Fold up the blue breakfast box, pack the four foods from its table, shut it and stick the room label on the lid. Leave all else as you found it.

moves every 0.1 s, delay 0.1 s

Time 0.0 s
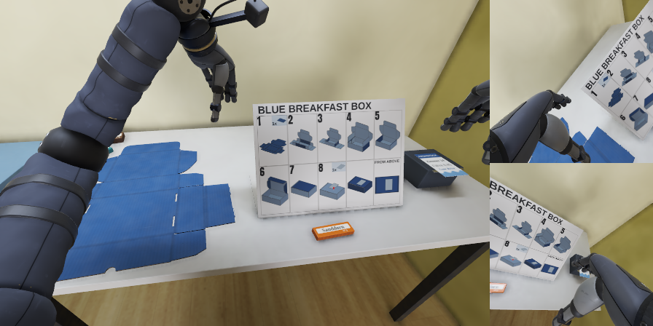C535 R600544331500600500525500597096t515488623i521606624m504606625r487607622l472604602e629549259 L490541364500600500475500403096t515512623i521394624m504394625r487393622l472396602e428549328 E514536

hold
R500498500 L500498500
R500494500e500495500 L500495500e500495500
R500490500e500489500 L500489500e500489500
R500485499e500484499 L500484499e499484500
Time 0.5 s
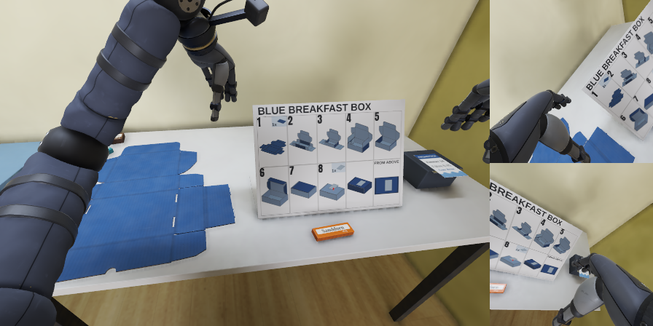C535 R600544331500600500525500597096t515488623i521606624m504606625r487607622l472604602e629549259 L490541364500600500475500403096t515512623i521394624m504394625r487393622l472396602e428548328 E514536

R500480499e500481500 L500480499e501481500
R500476500e499478502 L500476500e502478500
R500477500e499478502 L500477500e501478500
R500478500e500479501 L500479500e500479500
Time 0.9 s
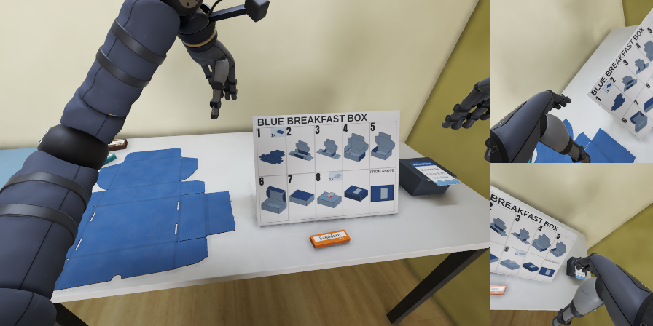C535 R600543331500600500525500597096t515488623i521606624m504606625r487607622l472604602e629549259 L490539364500600500475500403096t515512623i521394624m504394625r487393622l472396602e428547328 E514536

R500478500e500478500 L500478500e500479500
R500478500e500478500 L500478500e500479500
R500479499e500479500 L500479500e499479500
R500479500e500479500 L500479500e499479500
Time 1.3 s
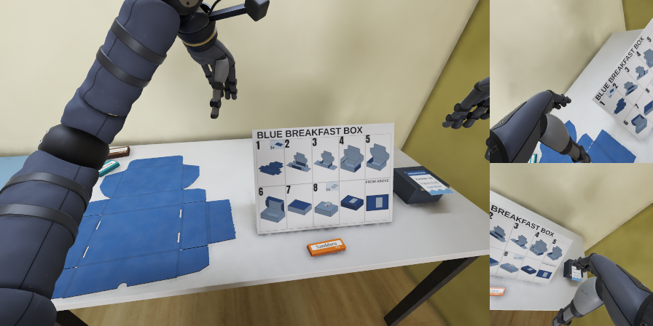C535 R600543331500600500525500597096t515488623i521606624m504606625r487607622l472604602e629549259 L490540364500600500475500403096t515512623i521394624m504394625r487393622l472396602e428548328 E514536

R500477500e500477500 L499477500e500478500
R500477500e500477500 L499477499e500478500
R500478500e500478500 L500479499e500478500
R500479500e500479500 L500479500e499479500
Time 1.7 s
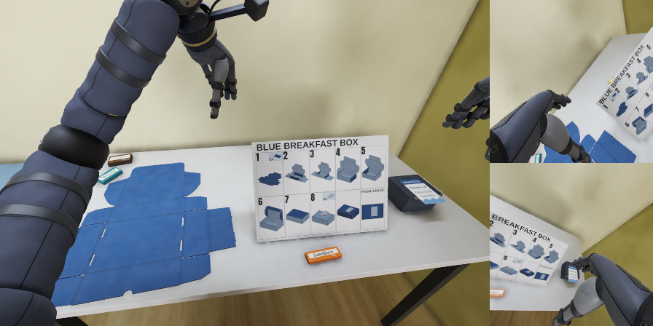C535 R600543331500600500525500597096t515488623i521606624m504606625r487607622l472604602e629548259 L490540364500600500475500403096t515512623i521394624m504394625r487393622l472396602e428548328 E514536

R500478500e500478500 L500478500e500478500
R499478499e500478500 L500477500e500478500
R499478499e500478500 L500478500e500478500
R500478500e500478500 L500478500e500478500
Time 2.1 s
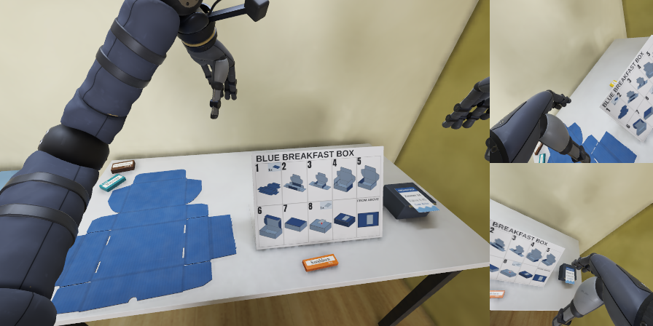C535 R600543331500600500525500597096t515488623i521606624m504606625r487607622l472604602e629549259 L490539364500600500475500403096t515512623i521394624m504394625r487393622l472396602e428548328 E514536

R500479500e500478499 L500479500e499479500
R500480500e500480499 L500480500e500480500
R500482500e500483500 L500483500e500483500
R500485500e501484499 L500485499e499485500
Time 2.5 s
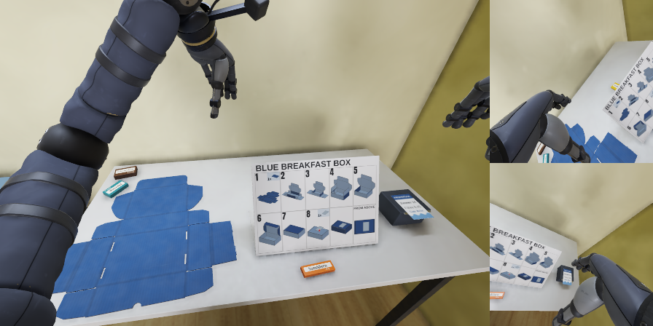C535 R600543331500600500525500597096t515488623i521606624m504606625r487607622l472604602e629549259 L490540364500600500475500403096t515512623i521394624m504394625r487393622l472396602e428548328 E514536

R500489500e502487498 L500489500e498487500
Re502493497 L500495500
R500499500
hold
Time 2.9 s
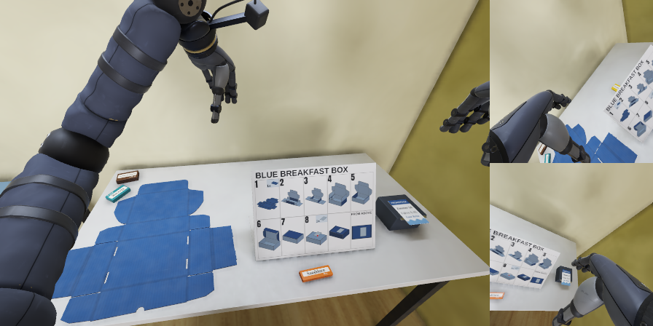C535 R600545331500600500525500597096t515488623i521606624m504606625r487607622l472604602e629549259 L490542364500600500475500403096t515512623i521394624m504394625r487393622l472396602e428549329 E514536

hold
hold
hold
B500500502
B500500507
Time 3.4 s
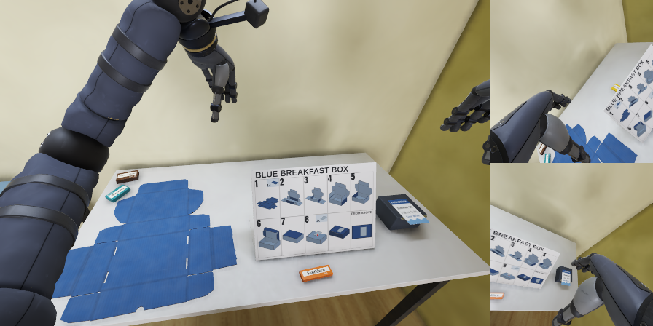C535 R600544331500600500525500597096t515488623i521606624m504606625r487607622l472604602e629549259 L490541364500600500475500403096t515512623i521394624m504394625r487393622l472396602e428549328 E514536

B500500513
B500500520
L498499500 B500500527
R498499500 B500500533
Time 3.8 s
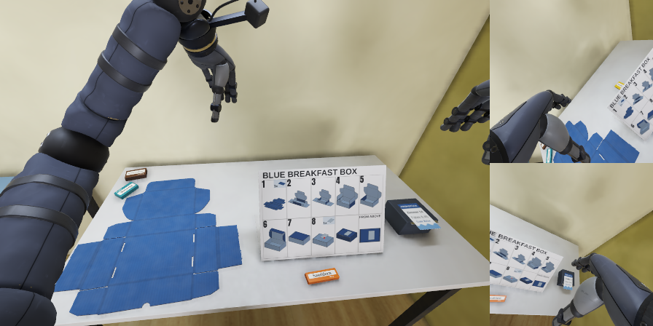C535 R600544331500600500525500597096t515488623i521606624m504606625r487607622l472604602e630549257 L490541364500600500475500403096t515512623i521394624m504394625r487393622l472396602e429549329 E514536

L498500500 B500500539
B500500544
R499500501 B500500550
B500500555
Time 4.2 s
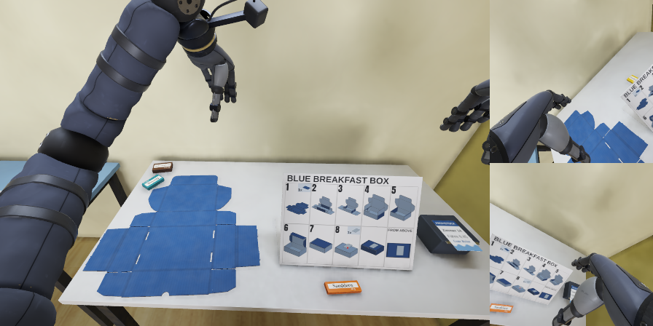C535 R600544331500600500525500597096t515488623i521606624m504606625r487607622l472604602e629549259 L490541364500600500475500403096t515512623i521394624m504394625r487393622l472396602e427549328 E514536

B500500560
B500500564
L499499499 B500500568
B500500571
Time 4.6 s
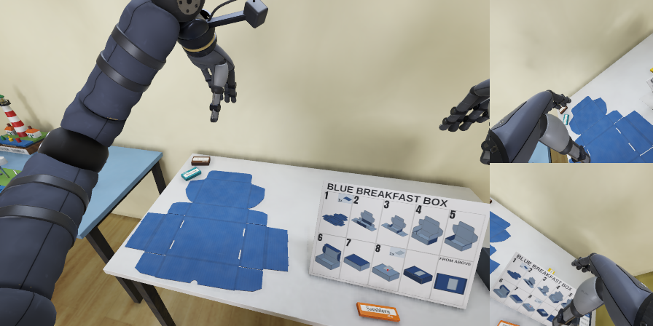C535 R600544331500600500525500597096t515488623i521606624m504606625r487607622l472604602e630549255 L490541364500600500475500403096t515512623i521394624m504394625r487393622l472396602e430549330 E514536

L499499500 B500500575
L499500500 B500500578
R499499500 B500500580
B500500581
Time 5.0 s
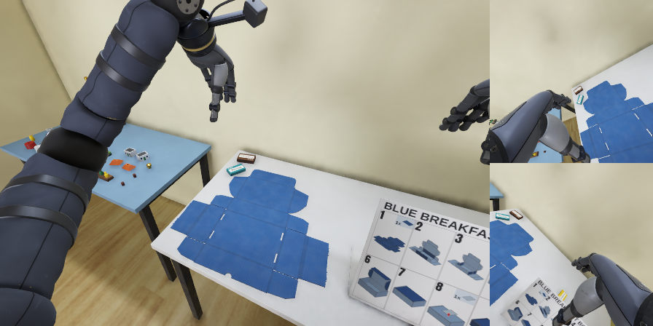C535 R599544331500600500525500597096t515488623i521606624m504606625r487607622l472604602e629549259 L490541364500600500475500403096t515512623i521394624m504394625r487393622l472396602e427549328 E514536

L499499499 B500500582
B500500583
B500500583
B500500583
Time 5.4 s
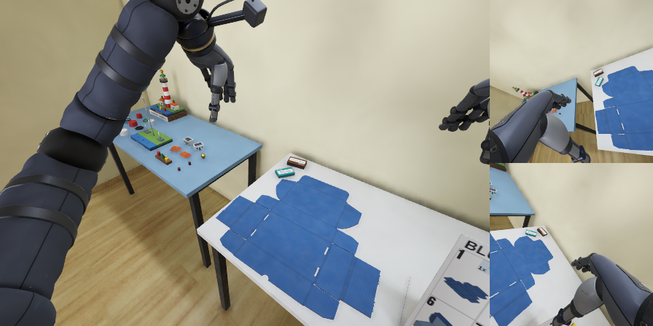C535 R599544331500600500525500597096t515488623i521606624m504606625r487607622l472604602e629549259 L490541364500600500475500403096t515512623i521394624m504394625r487393622l472396602e427549328 E514536

B500500582
B500500580
B500500578
B500500576
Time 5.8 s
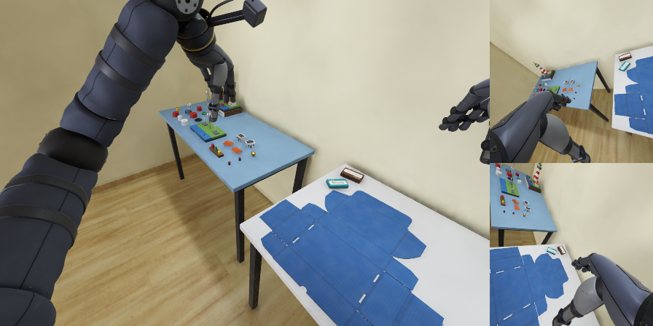C535 R599544331500600500525500597096t515488623i521606624m504606625r487607622l472604602e629549259 L490541364500600500475500403096t515512623i521394624m504394625r487393622l472396602e427549328 E514536

B500500573
B500500569
R500500499 B500500565
B500500561
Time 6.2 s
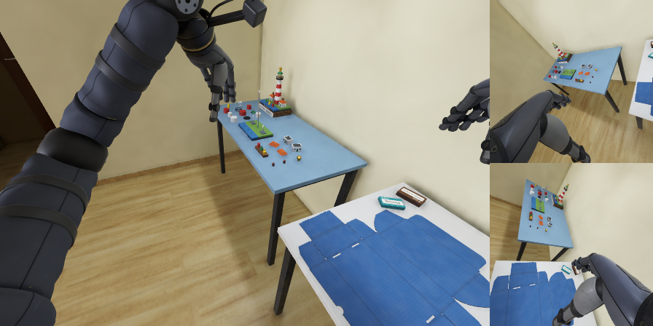C535 R599544331500600500525500597096t515488623i521606624m504606625r487607622l472604602e630549256 L490541364500600500475500403096t515512623i521394624m504394625r487393622l472396602e430549330 E514536

L501500499 B500500556
B500500551
R501500499 L501500500 B500500545
B500500540
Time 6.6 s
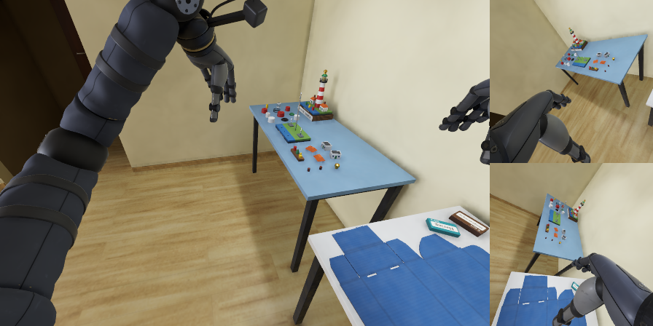C535 R600544331500600500525500597096t515488623i521606624m504606625r487607622l472604602e629549259 L490541364500600500475500403096t515512623i521394624m504394625r487393622l472396602e428549328 E514536

B500500534
L501499499 B500500528
B500500521
R501500499 B500500515
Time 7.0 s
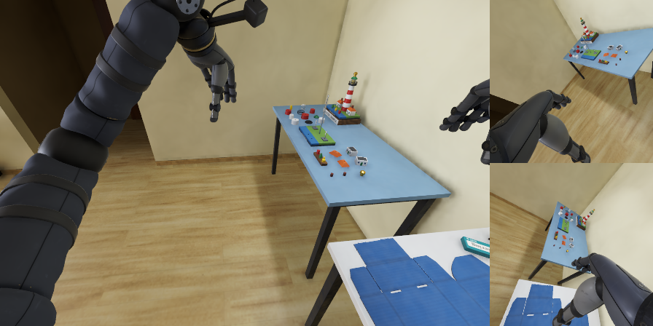C535 R600544331500600500525500597096t515488623i521606624m504606625r487607622l472604602e629549259 L490541364500600500475500403096t515512623i521394624m504394625r487393622l472396602e428549328 E514536

L502500500 B500500508
R501500499 B502500503
B510500500
B523500499
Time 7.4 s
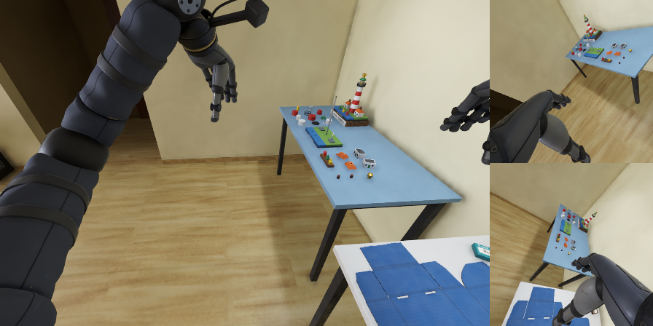C535 R600544331500600500525500597096t515488623i521606624m504606625r487607622l472604602e630549260 L490541364500600500475500403096t515512623i521394624m504394625r487393622l472396602e428549330 E514536

B536500499
B546500500
B553500500
B558500499
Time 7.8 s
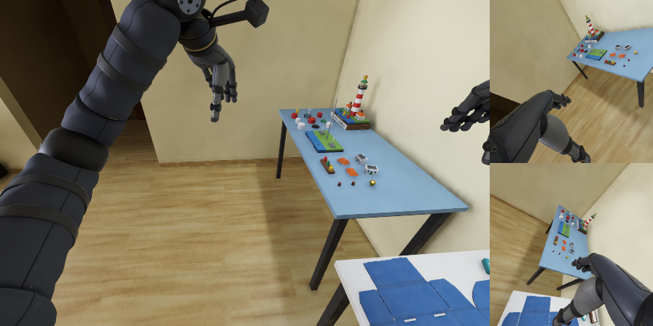C535 R600544331500600500525500597096t515488623i521606624m504606625r487607622l472604602e629549258 L490541364500600500475500403096t515512623i521394624m504394625r487393622l472396602e428549328 E514536

R500499499 B559500499
B557500500
B552500500
B543500500
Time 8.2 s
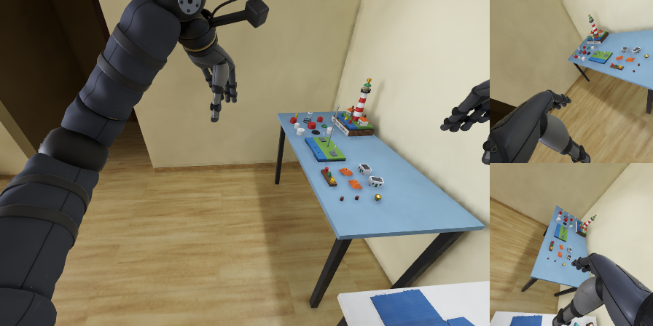C535 R600545331500600500525500597096t515488623i521606624m504606625r487607622l472604602e628549255 L490542364500600499475499403096t515512623i521394624m504394625r487393622l472396602e427549325 E514536

B532500500
B519500500
B507500499
B500500494
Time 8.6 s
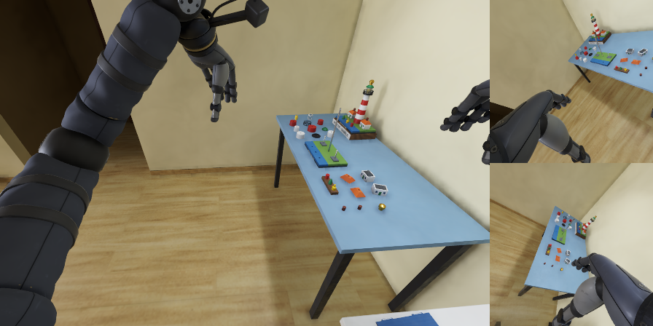C535 R600545331500600499525501597096t515488623i521606624m504606625r487607622l472604602e629549258 L490542364500600499475499403096t515512623i521394624m504394625r487393622l472396602e428549327 E514536

B499500486
B500500477
R503501501 B500500469
L503501502 B500500461
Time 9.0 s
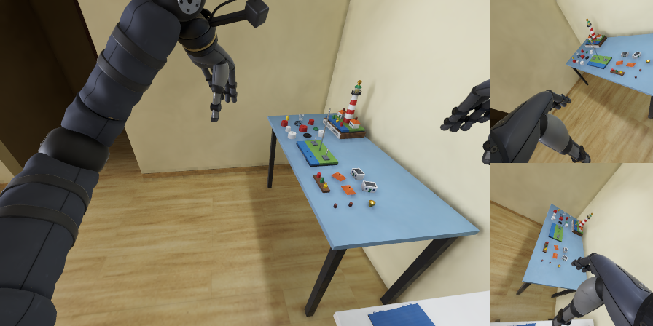C535 R600544330500600500525500597096t515488623i521606624m504606625r487607622l472604602e629549260 L490541364500600500475500403096t515512623i521394624m504394625r487393622l472396602e426549327 E514536

B500500453
B500500446
R500500498 B500500440
B500500435
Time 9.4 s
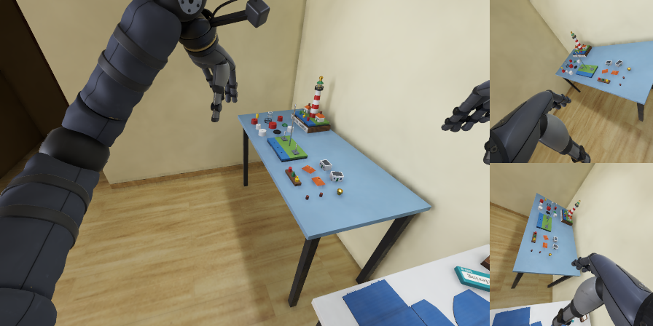C535 R600544330500600500525500597096t515488623i521606624m504606625r487607622l472604602e628549262 L491541364500600500475500403096t515512623i521394624m504394625r487393622l472396602e425549327 E514536

R501500500 L501500500 B500500431
B500500427
B500500423
B500500421
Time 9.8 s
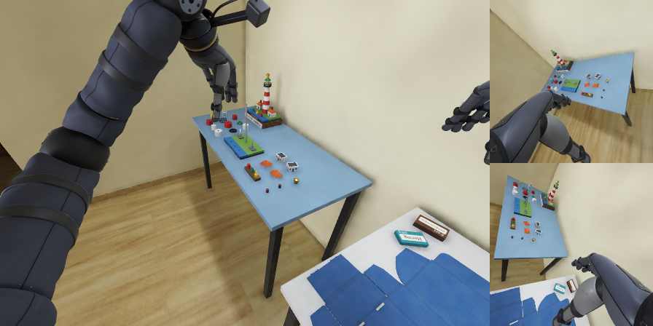C535 R600544330500600500525500597096t515488623i521606624m504606625r487607622l472604602e629549258 L491541364500600500475500403096t515512623i521394624m504394625r487393622l472396602e428549328 E514536

R500500499 B500500420
L500500500 B500500419
L500500500 B500500420
B500500422
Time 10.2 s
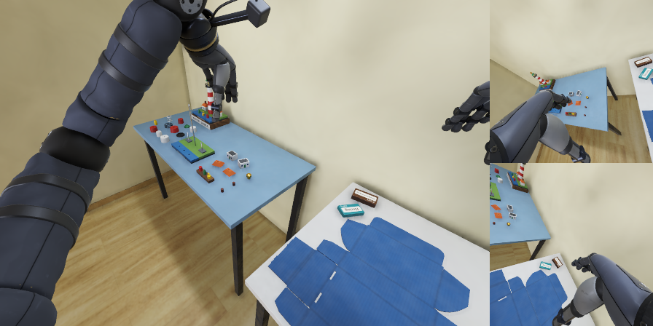C535 R600544330500600500525500597096t515488623i521606624m504606625r487607622l472604602e628549262 L491541364500600500475500403096t515512623i521394624m504394625r487393622l472396602e425549326 E514536

B500500424
B500500427
B500500432
B500500438
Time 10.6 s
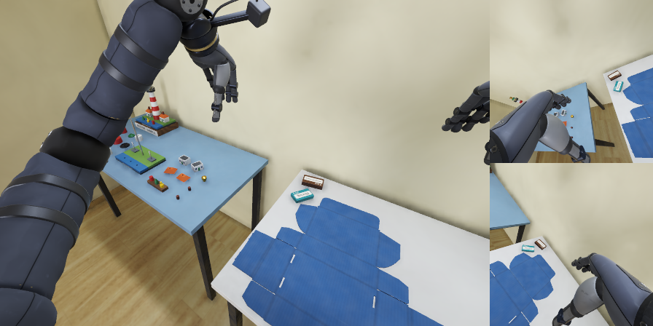C535 R600544330500600500525500597096t515488623i521606624m504606625r487607622l472604602e629549258 L491541364500600500475500403096t515512623i521394624m504394625r487393622l472396602e428549328 E514536

B500500444
B500500450
L498500500 B500500457
B500500464
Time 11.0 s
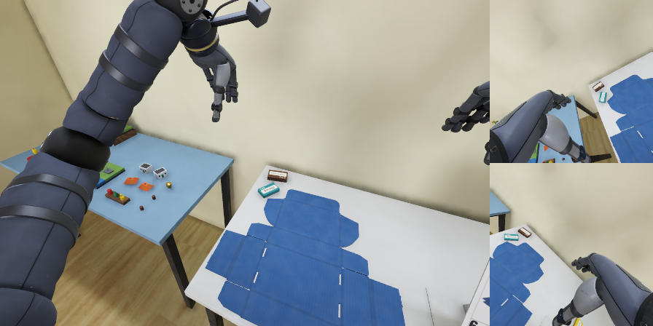C535 R600544330500600500525500597096t515488623i521606624m504606625r487607622l472604602e629549260 L490541364500600500475500403096t515512623i521394624m504394625r487393622l472396602e426549328 E514536

R498500501 B500500473
B500500481
L498500500 B500500490
R498499501
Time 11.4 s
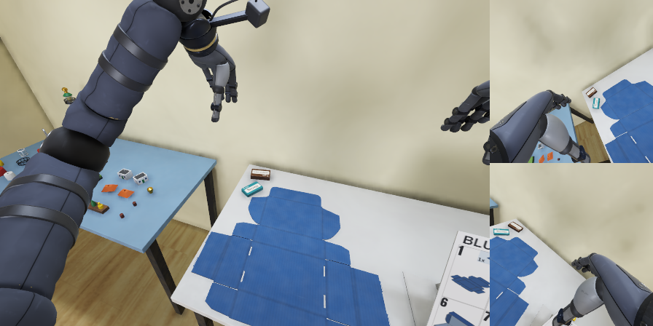C535 R600544331500600500525500597096t515488623i521606624m504606625r487607622l472604602e629549258 L490541364500600500475500403096t515512623i521394624m504394625r487393622l472396602e428549328 E514536

hold
L499500500
hold
R501500499
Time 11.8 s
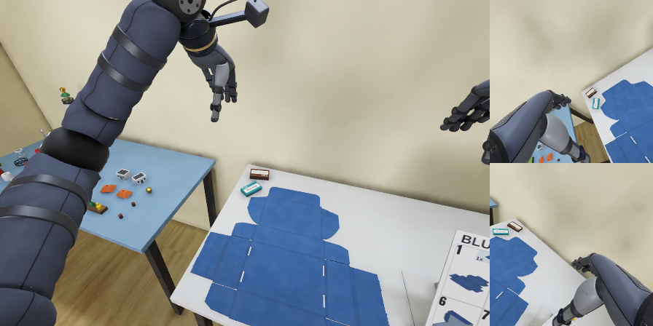C535 R600544331500600500525500597096t515488623i521606624m504606625r487607622l472604602e629549259 L490541364500600500475500403096t515512623i521394624m504394625r487393622l472396602e428549328 E514536

hold
hold
hold
E495507
E480529
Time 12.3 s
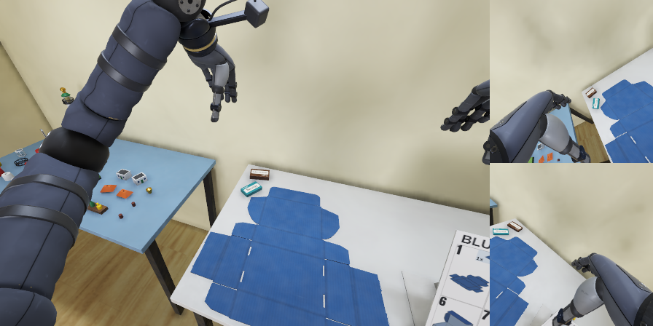C536 R599544331500600500525500597096t515488623i521606624m504606625r487607622l472604602e629549259 L490541364500600500475500403096t515512623i521394624m504394625r487393622l472396602e427549328 E514536

E461557
E447578
E447578
E462556
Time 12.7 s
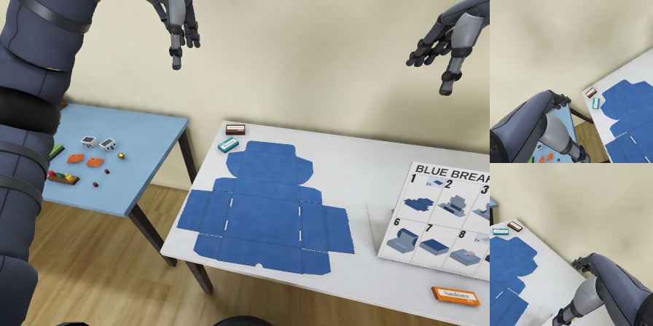C552 R578539351500600500506500600096t515488623i521606624m504606625r487607622l472604602e621544286 L465536362500600500494500400096t515512623i521394624m504394625r487393622l472396602e410543316 E503552

hold
hold
hold
hold
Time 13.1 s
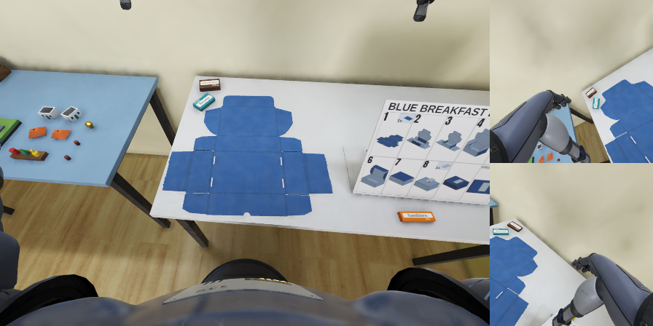C558 R570537358500600500499500600096t515488623i521606624m504606625r487607622l472604602e617542296 L456534361500600500501500400096t515512623i521394624m504394625r487393622l472396602e405542311 E499558

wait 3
R499500500
R496503500499499502500
R491507500498497504500
R486511501497496507500
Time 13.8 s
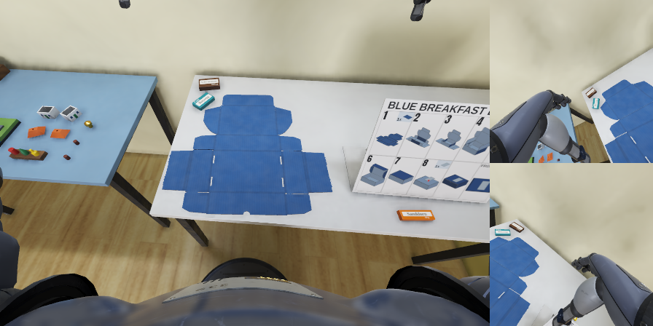C558 R568539358497600498497502600096t515488623i521606624m504606625r487607622l472604602e617543296 L456534361500600500501500400096t515512623i521394624m504394625r487393622l472396602e405542311 E499558

R482514500496495509500e500508501
R477517499494494512500e501507499
R472519497493494515500e501511500
R468519495491494518500e499515502
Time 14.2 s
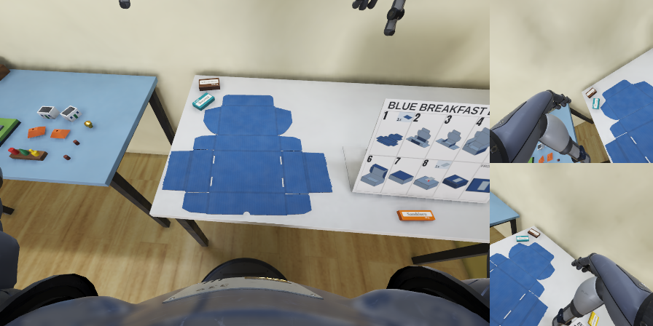C558 R557546357480597489488508599096t515488623i521606624m504606625r487607622l472604602e617547297 L456534361500600500501500400096t515512623i521394624m504394625r487393622l472396602e405542311 E499558

R463519493489494521500e500515500
R462520490486494523500e499519500
R460516487484495526500e500519499
R460512486481497529500e501520497
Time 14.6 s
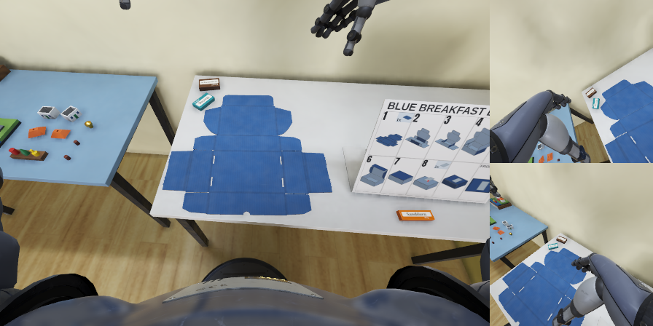C558 R539554352450581468473521594096t515488623i521606624m504606625r487607622l472604602e617555297 L456534361500600500501500400096t515512623i521394624m504394625r487393622l472396602e404542311 E499558

R463507486478499532500e500525496
R465500488474502534500e500525495
R470496491471504534500e500525494
R477492498468506535500e499527493
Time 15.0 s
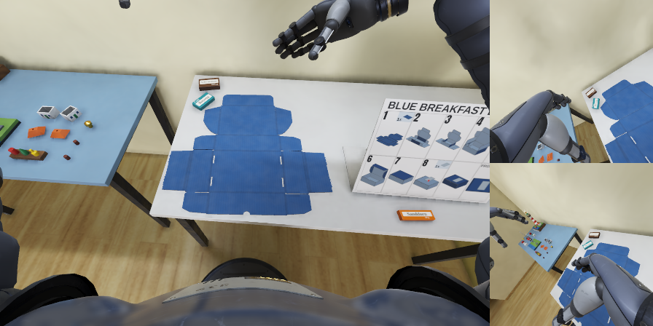C558 R522552346420531448460538583096t515488623i521606624m504606625r487607622l472604602e616565295 L456534361500600500501500400096t515512623i521394624m504394625r487393622l472396602e405542311 E499558

R484489506464508536500e499527491
R491485515459511536500e499525491
R497480525454512536500e498521492
R503479533450512536500e497517495
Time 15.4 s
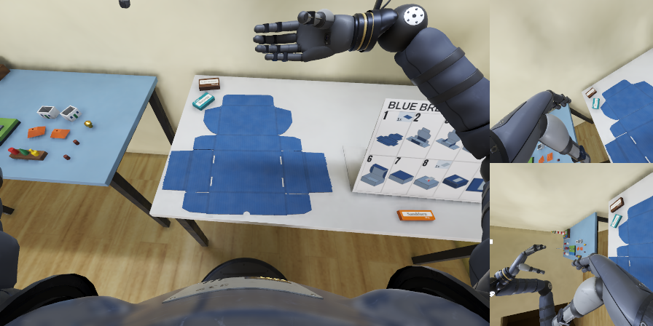C558 R517541356420446472441558557096t515488623i521606624m504606625r487607622l472604602e615576292 L456534361500600500501500400096t515512623i521394624m504394625r487393622l472396602e404542311 E499558

R509486541447511535500e497515495
R515500547444510534500e496515496
R519516549441509534500e496514495
R519535547440508533500e496514495
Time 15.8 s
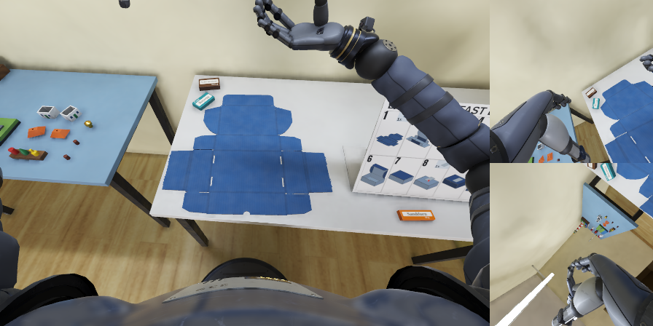C558 R525540376454418536419555522096t515488623i521606624m504606625r487607622l472604602e614582290 L456534361500600500501500400096t515512623i521394624m504394625r487393622l472396602e405542311 E499558

R517551540440508531500
R513566531440507530500
R508577520441507529500
R504581507441508527500e496512495
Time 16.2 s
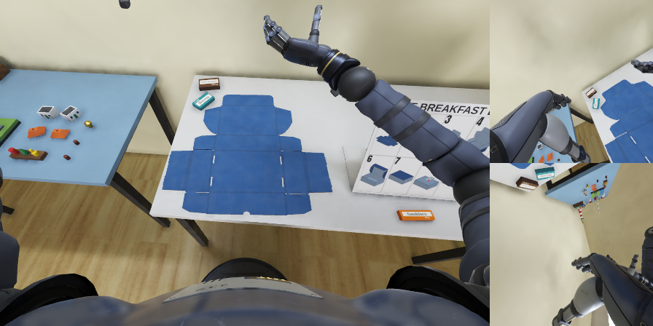C558 R532570393492470595402517497096t515488623i521606624m504606625r487607622l472604602e612588288 L456534361500600500501500400096t515512623i521394624m504394625r487393622l472396602e405542311 E499558

R504574496444509525500e498508496
R508556490450510523500
R513535490458512521500e503496500
R515521491464514519500e504493501
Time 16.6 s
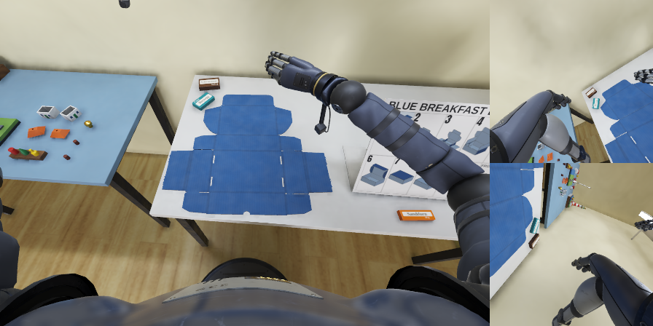C558 R536598390504544590403482513096t515488623i521606624m504606625r487607622l472604602e612590287 L456534361500600500501500400096t515512623i521394624m504394625r487393622l472396602e405542311 E499558

R514514490469514517500e503493502
R512510489472514515500e503494501
R510508487475513513500e503494501
R508506487478512512500e503494501
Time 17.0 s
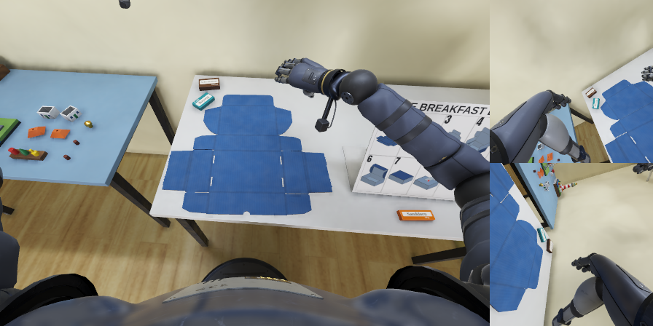C558 R542606382504581558416471547096t515488623i521606624m504606625r487607622l472604602e613587287 L456534361500600500501500400096t515512623i521394624m504394625r487393622l472396602e405542311 E499558

R507505487480511510500e502496501
R506503489483510508500e502496501
R504502490486509507500e502496501
R503501491488507506500
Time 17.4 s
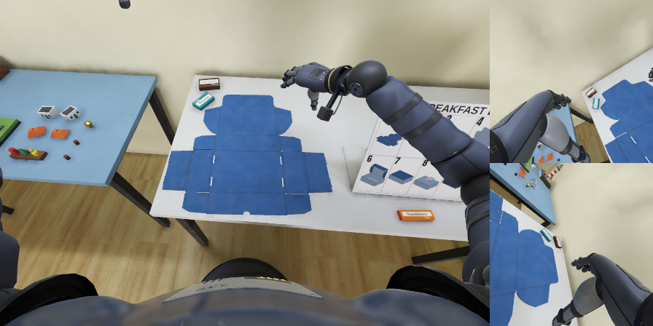C558 R544608377501593538427475563096t515488623i521606624m504606625r487607622l472604602e614585287 L455534361500600500501500400096t515512623i521394624m504394625r487393622l472396602e404542311 E499558

R503501493491505504500
R502501496494504502500
R501500498497502501500
hold
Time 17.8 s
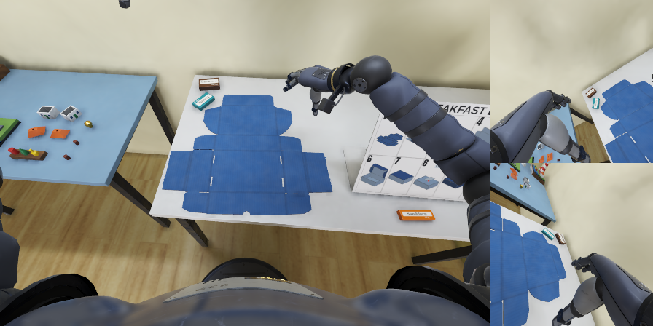C558 R545608375498596528432478570096t515488623i521606624m504606625r487607622l472604602e615585287 L456534361500600500501500400096t515512623i521394624m504394625r487393622l472396602e404542311 E499558

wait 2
Lm500502500
Li498500500m500519499r500511501l500502501
Li496500500m500544485r500542494l502524507
Li495500500m502554462r502563467l506554496
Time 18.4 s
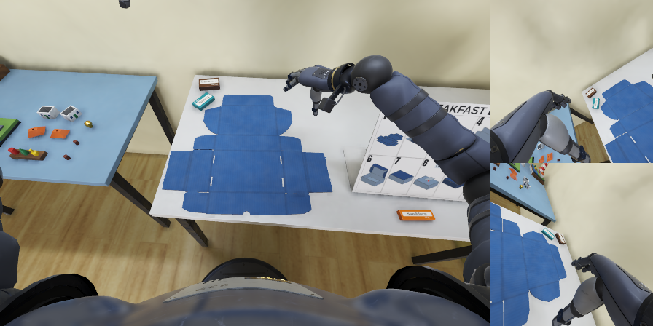C558 R545608375498596528432478570096t515488623i521606624m504606625r487607622l472604602e615585287 L456534361500600500501500400096t515512623i520394624m504408625r487402622l472398604e405542311 E499558

Lm502539457r503549448l507560467
Li498500500m502516471l505536455
Ll501509467
Lm500501494r500500496l500499486
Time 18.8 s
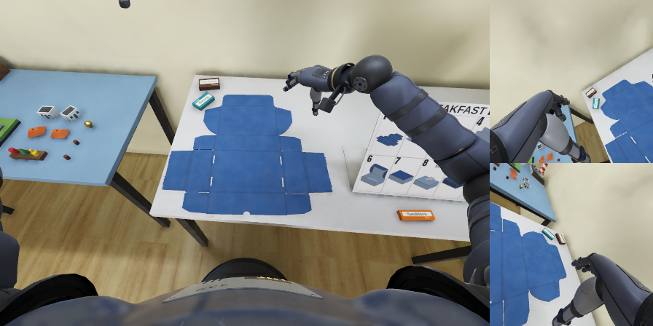C558 R545608375498596528432478570096t515488623i521606624m504606625r487607622l472604602e615585287 L456534361500600500501500400071t515512623i515395624m506457580r490461572l479463569e405542311 E499558

Lm500500495r500500498l500499496
Rm500498500 Lr500499496l500499497
Ri498500500m500481499r500489501l500498501
Ri496500500m500456485r500458494l502476507
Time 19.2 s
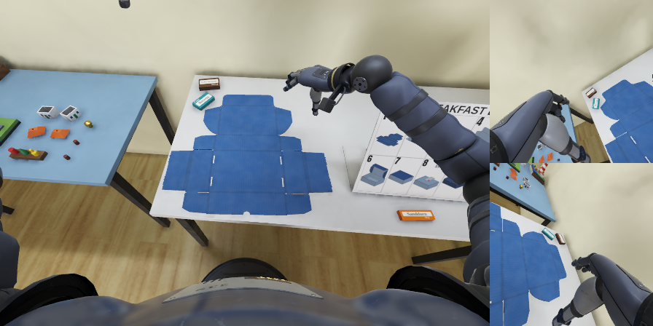C558 R545608375498596528432478570096t515488623i521606624m504604625r487606622l472604602e615585287 L456534361500600500501500400072t515512623i515394624m506457574r490460567l478461560e405542311 E499558

Ri495500500m502446462r502437467l506446496
Rm502461457r503452448l507440468
Ri498500500m502484471l504464455
Rl501491466
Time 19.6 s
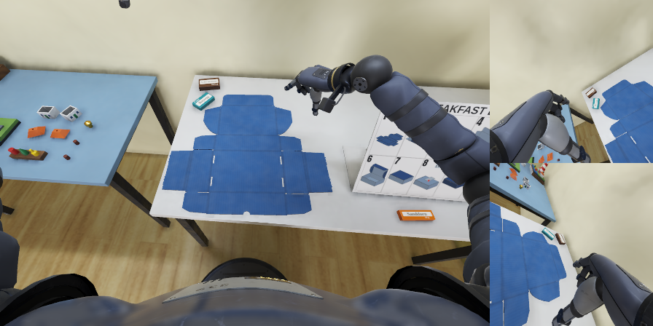C558 R545608375498596528432478570071t515488623i516604624m506544581r490540574l479538575e615585287 L456534361500600500501500400072t515512623i515394624m506457574r490460566l478461560e405542311 E499558

Rm500499494l500501488
Rt500501500i500499500m500500495r500500495l501501494 Lt500499500i500501500
R501504499t500504501i500496501 L500505500500501500500t500496501i500503501r500500499e496502498
R503510499t500521504i500480504m500500497 L500513501501503500500t500491503i500509503m500500498r500500498l501500498e489504494
